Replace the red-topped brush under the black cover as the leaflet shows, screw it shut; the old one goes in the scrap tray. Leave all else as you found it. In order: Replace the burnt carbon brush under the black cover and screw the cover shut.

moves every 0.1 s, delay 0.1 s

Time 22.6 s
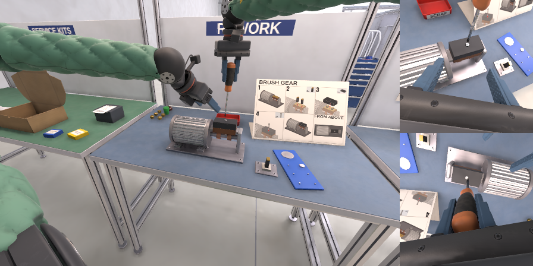C529 R529538409499600500400499495029e590481296 L510558393549573547568501427073e361502339

R499501500500556499500 L495506495492500508500
R499499499500556499500 L498501497
R500499498500556500500
R501500497500555500500e475493500
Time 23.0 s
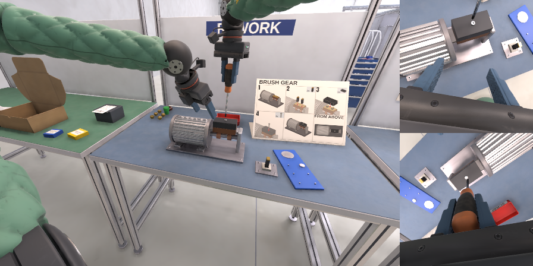C529 R529539410500600500438500578029e579472292 L508562390539585536568500427073e367495339

R502500497500555500500
R501500498500555500500
R500500499500553500500e482502505
R500500499500551499500e488506508
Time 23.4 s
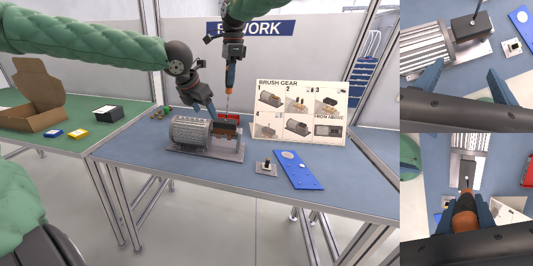C529 R529540410500600500515500599029e571467289 L508562390538585536568500427073e367495339

R501500498500548500500e497510510
R501499498500546500500e503512511
R501499498500538500500
R500499498500526500500
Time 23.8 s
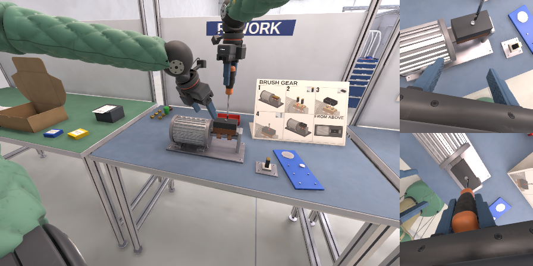C529 R529541410500600500575500566029e571467289 L508562390538585536568500427073e367494339

R499499498500515500500
hold
hold
hold
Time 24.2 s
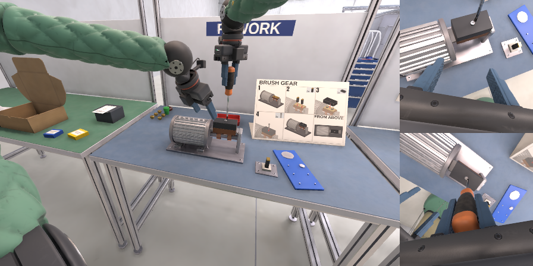C529 R529541410500600500586500551029e569467289 L508562390539585536568500427073e367495339

hold
hold
hold
R500497497
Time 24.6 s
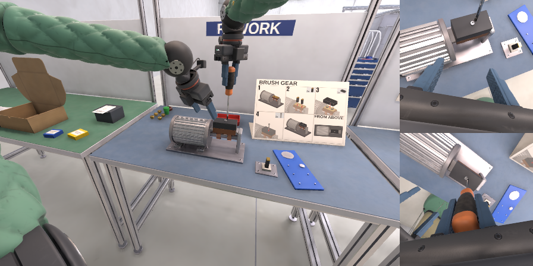C529 R529541410500600500586500551029e569467289 L508562390538585536568500427073e367495339

hold
hold
hold
R499498500501500502500
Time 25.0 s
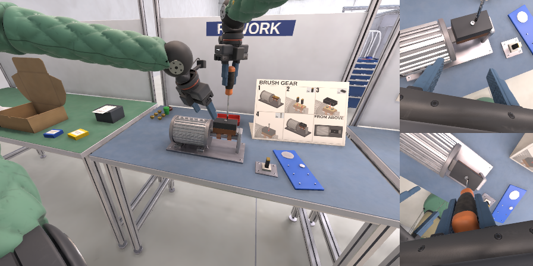C529 R529541409500600500586500551029e569467289 L508562390538585536568500427073e367495339

R499498500501500503500
R500499499
R500500498
hold
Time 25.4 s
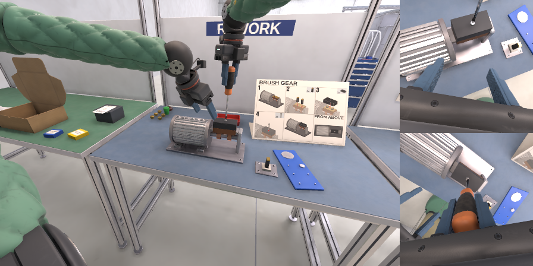C529 R529541410497600500586502551029e570467289 L508562390538585536568500427073e367495339

R500499498
R500500498
R501501498
R501502499
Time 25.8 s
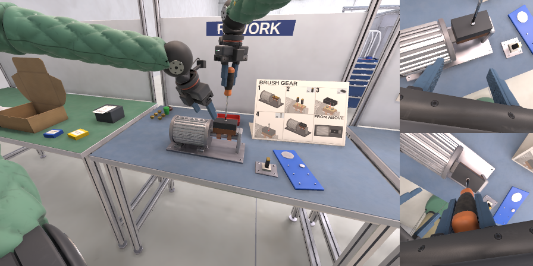C529 R529542410497600500586502551029e570467289 L508562390539585536568500427073e367495339

R501502499500497500500
R500501498500479500500
R500501498500459500500
R501501498500449501500
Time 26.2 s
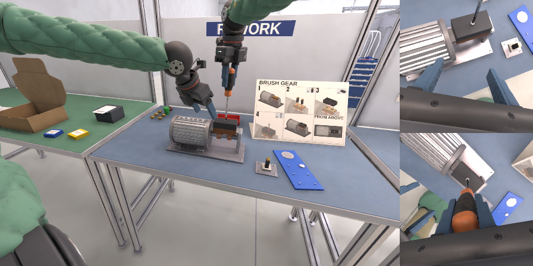C529 R529542410498600499566502575029e575470291 L508562390539585536568500427073e367495340

R501501498500448501500
R501501498500448501500
R499500498500447500500
R499500498500448501500
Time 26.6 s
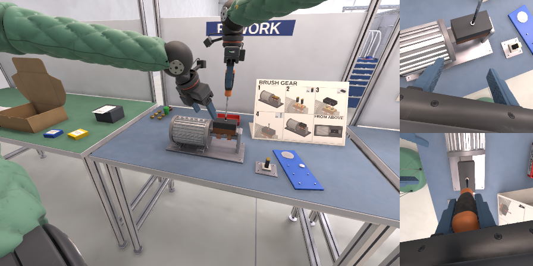C529 R529542410499600498494502600029e583477295 L508562390538585536568500427073e367495339

R500500497500451501500
R501498497500470501500e502515511
R500496497
R500494497
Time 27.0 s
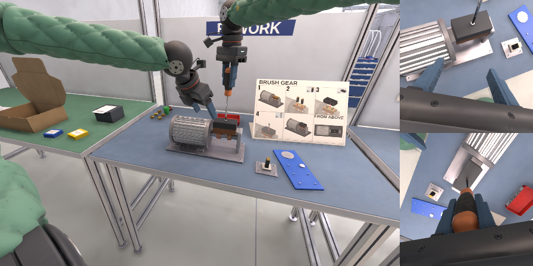C529 R529542410500600498449502586029e587480297 L508562390538585536568500427073e366495339

R500493498499503500500
R500496498500522500500
R500498499500542500500
R500498498500550500500
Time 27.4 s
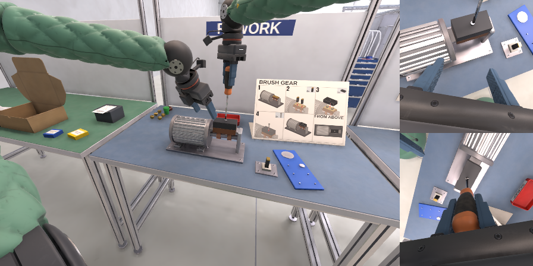C529 R529541409499600497470502595029e586479296 L508562390538585536568500427073e366495339

R500498498500551500500
R500498499500552500500
R500497499500551500500e475492499
R500498499500553500500
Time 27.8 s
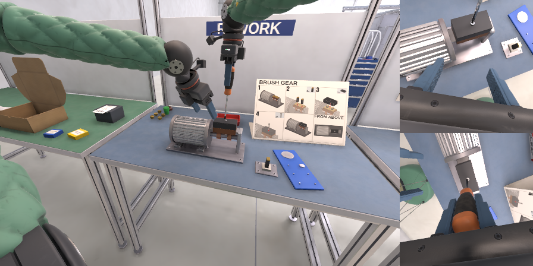C529 R529541410497600499554503584029e577471292 L508562390538585536568500427073e367495339

R500498498500548500500
R501498498500529500500
R501497498500511500500
hold
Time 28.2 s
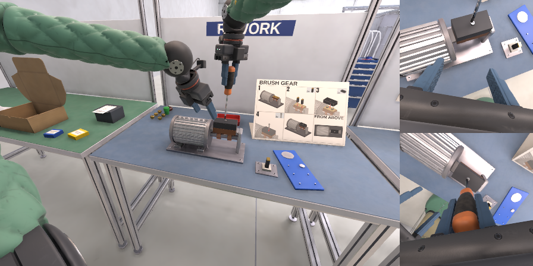C529 R529541410497600500586503551029e571468290 L508562390539585536568500427073e367495339

hold
R501499498500499499500
R501499498500499498500
R501499498
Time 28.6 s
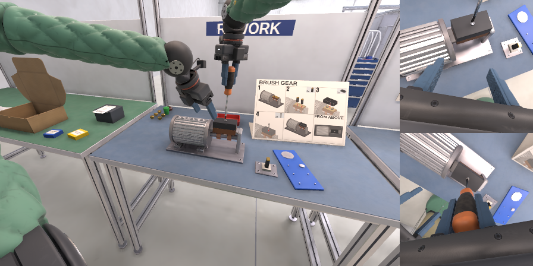C529 R529541410498600500586502551029e571468290 L508562390538585536568500427073e367495339

R501499498
R501499498
R501500498
R500500498
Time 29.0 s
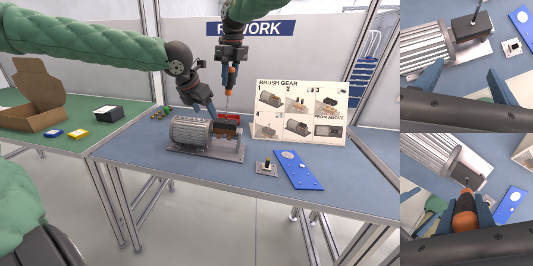C529 R529542410499600500586501551029e571468290 L508562390538585536568500427073e367495339

R500501498
R500501498
R501502498500496500500
R501501498500476500500
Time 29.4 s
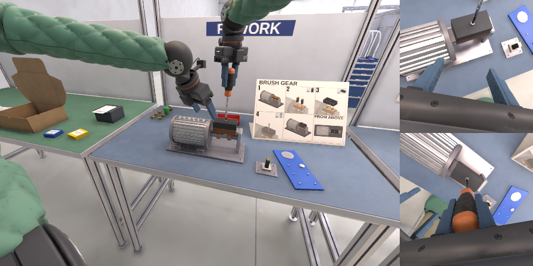C529 R529542410499600499585501553029e571468290 L508562390539585536568500427073e367495339

R501501498500453500500
R501501499500442500500
R501501499500440501500
R500501498500440501500e517525516
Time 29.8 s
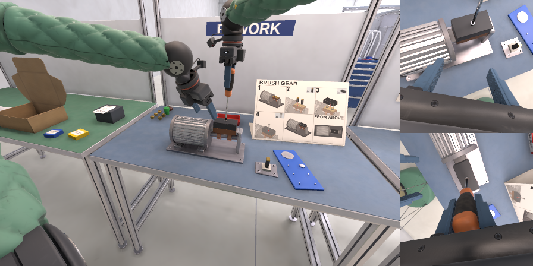C529 R529542410500600499533501594029e578472293 L508562390538585536568500427073e367495339

R500501498501440501500
R500501498500440500500
R500501498500439501500
R501501498499440501500
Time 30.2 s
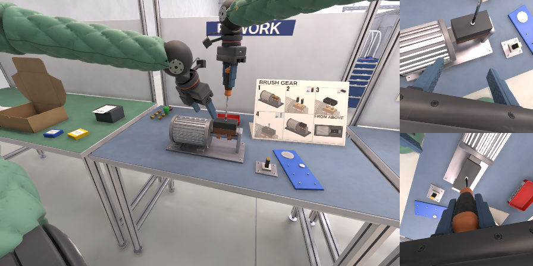C529 R529542410502600499447501585029e586479296 L508562390539585536568500427073e367495339

R501501498499440501500e511526515
R501501497499441501500
R501501497500441500500
R501501498499443500500
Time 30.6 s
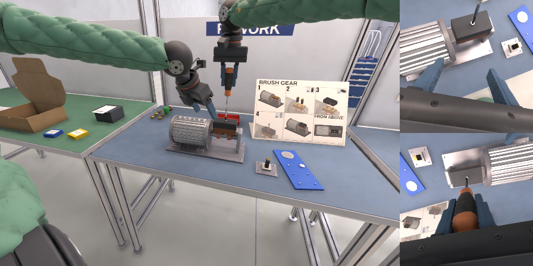C529 R529542410501600501400501503029e595489300 L508562390539585536568500427073e367495339

R501501498499442500500e503524514
R501501498499443500500
R501501498500442499500
R501501498500442499500
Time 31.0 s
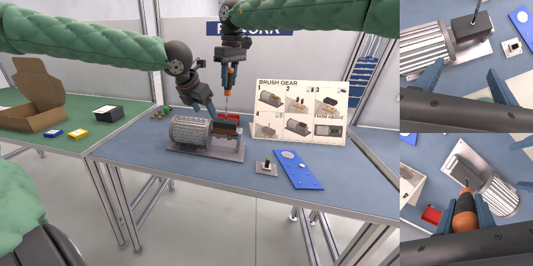C529 R529542410501600501433501426029e599496303 L508562390539585536568500427073e367495339

R502501499500443500500
R502501499500443500500e500520511
R501501499500443500500
R500501498501443499500
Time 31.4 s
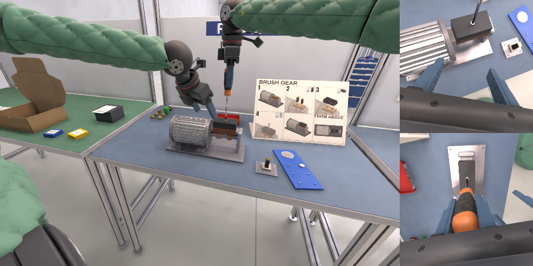C529 R529542410500600501512501401029e602502306 L508562390538585536568500427073e366495339

R500501498501442499500
R501501499500444500500
R501501499500445500500e497518510
R501501498500445500500
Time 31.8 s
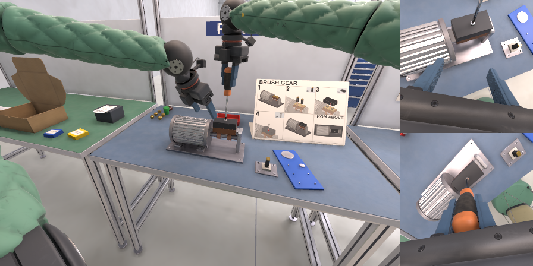C529 R529542410499600501582501443029e603509308 L508562390539585536568500427073e366495339

R500501498500445500500
R500501498500444500500
R501501498500445500500
R501501498500447500500
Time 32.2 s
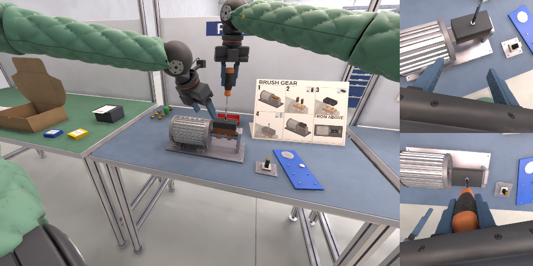C529 R529542410499600501598501521029e604514310 L508562390539585536568500427073e366495339

R501499498500464500500
R500497498500485500500
R501495498
R500494498500501499500e490496502
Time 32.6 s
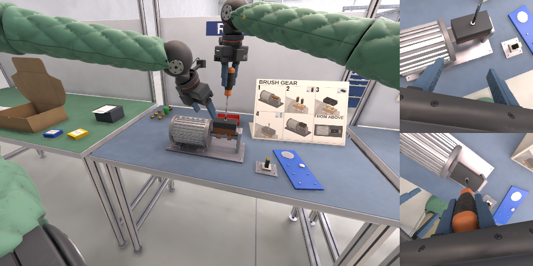C529 R529542409498600500586502551029e604516311 L508562390538585536568500427073e366495339

R500495498500518499500e489481497
R500497498500539500500e490479495
R501496498500551501500
R501498499500555501500
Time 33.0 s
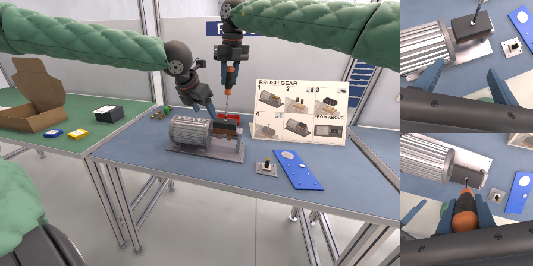C529 R529541410499600500600501505029e603507308 L508562390539585536568500427073e366495339

R501498499500558500500e490490500
R500498499500556500500
R500497498501556500500
R500498498501556500500e488490499
